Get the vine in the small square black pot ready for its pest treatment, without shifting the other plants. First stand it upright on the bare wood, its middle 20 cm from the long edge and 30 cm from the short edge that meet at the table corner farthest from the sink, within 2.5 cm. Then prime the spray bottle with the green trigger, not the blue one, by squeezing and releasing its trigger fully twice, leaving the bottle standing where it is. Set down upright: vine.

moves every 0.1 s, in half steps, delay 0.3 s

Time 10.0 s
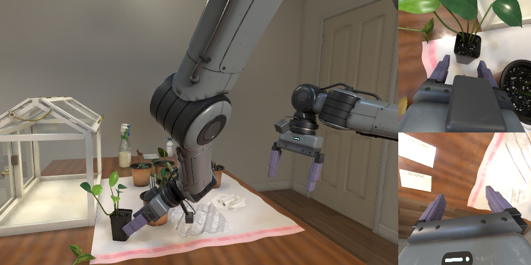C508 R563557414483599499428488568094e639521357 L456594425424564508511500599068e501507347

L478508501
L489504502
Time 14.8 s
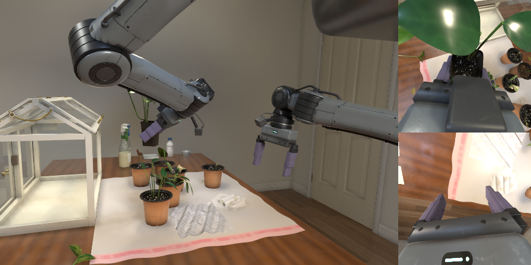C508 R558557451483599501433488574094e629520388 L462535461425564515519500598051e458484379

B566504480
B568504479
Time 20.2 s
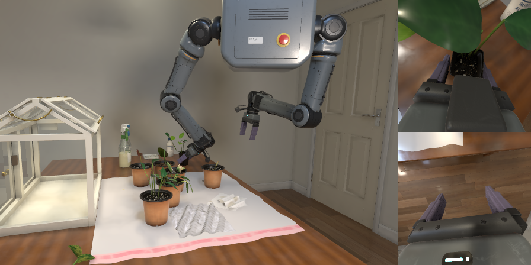C508 R569557609484599506462488592094e615520525 L478598633434564539551500586068e469507561

L511494493
L524486485
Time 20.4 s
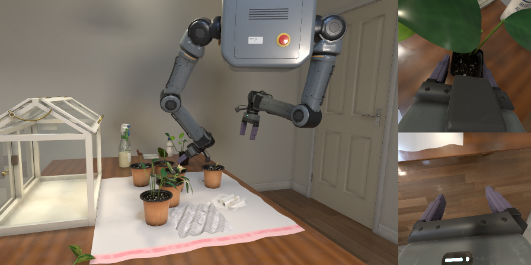C508 R568557609484599506462488592094e615520525 L478598633434564539551500586068e469507561

L542468476500502500500
L554448472502504501520
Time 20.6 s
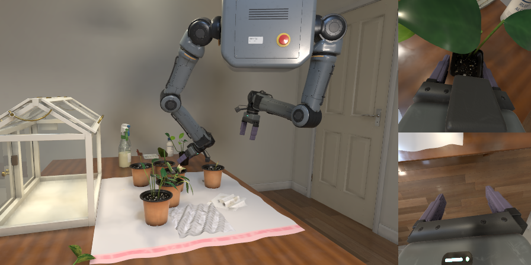C508 R568557609484599506462488592094e615520525 L479597632434564539551500586068e468507561

L549428472503504503500
L534412475503506505500
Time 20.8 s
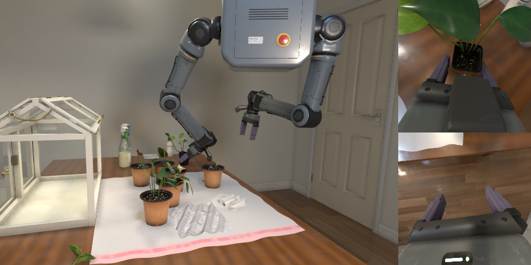C508 R569557609484599506462488592094e615520525 L482595630434564539551500586068e468507562

L510400482504504506500
L486396491504502506500e456418557
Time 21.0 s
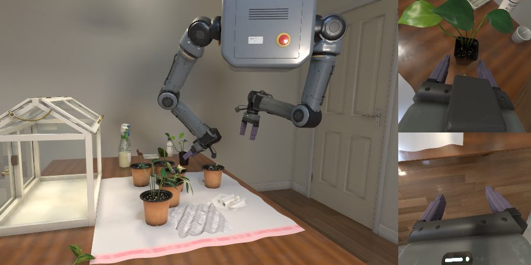C508 R569557609484599506462488592094e615520525 L490586626435563542553499585068e465501569

L462398500504498506500e445422530
L444406504503492505500e444430509
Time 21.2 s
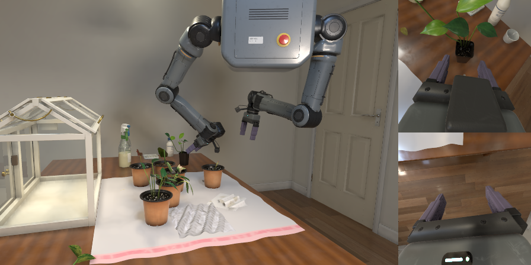C508 R569557609484599506462488592094e615520525 L491575624435562544555499583084e461493577

L427416509503484505500e444444490
L415428514503480503500e445456475
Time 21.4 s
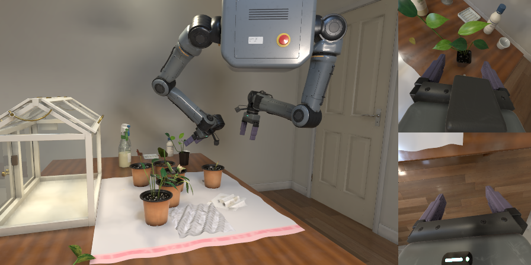C508 R569557609484599506462488592094e615520525 L489566624434560545556498583088e458488579

L404442514503474503500e451468469
L397454512503470505500e463480466
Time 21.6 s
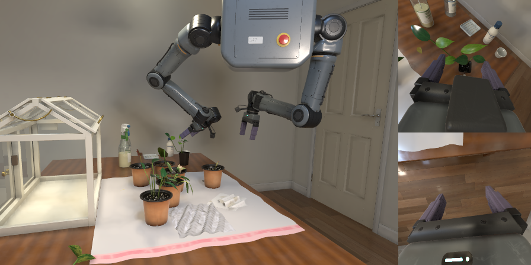C508 R568557609484599506462488592094e615520525 L482556624432559543552498585088e452480581

L393470510502464507500e474490472
L390482507502460507500e487502481
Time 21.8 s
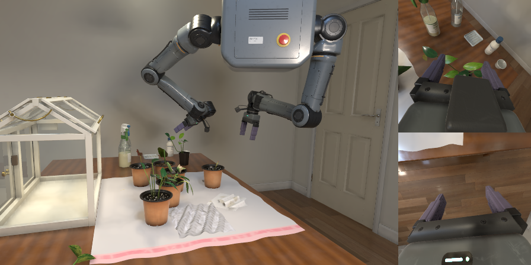C508 R568557609484599506462488592094e615520525 L469548626426557536542498591088e443473576

L398494502501456509500e497514484
L406504498501456511500e503532473
